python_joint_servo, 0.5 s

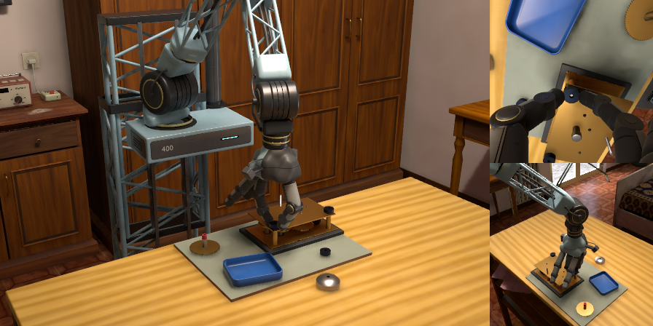R joints -22 33 -29 105 21 47 146, 703 4 86, 0 0 -100, -96 -29 0, 19, tips 0 -22 176, 30 123 158, 0 20 178, -30 122 158. Torso joints 469. Camera 1799 -636 699, -83 43 -35, 46 89 -1
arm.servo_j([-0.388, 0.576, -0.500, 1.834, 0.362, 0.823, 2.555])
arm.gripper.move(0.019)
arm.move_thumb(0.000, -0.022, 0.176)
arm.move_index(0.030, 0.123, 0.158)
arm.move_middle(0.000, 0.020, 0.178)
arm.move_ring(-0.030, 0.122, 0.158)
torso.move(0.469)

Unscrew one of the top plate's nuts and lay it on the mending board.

arm.servo_j([-0.207, 0.536, -0.262, 1.837, 0.193, 0.790, 1.708])
arm.gripper.move(0.003)
arm.move_thumb(0.000, -0.013, 0.173)
arm.move_index(0.030, 0.109, 0.169)
arm.move_middle(0.000, 0.006, 0.173)
arm.move_ring(-0.030, 0.107, 0.169)
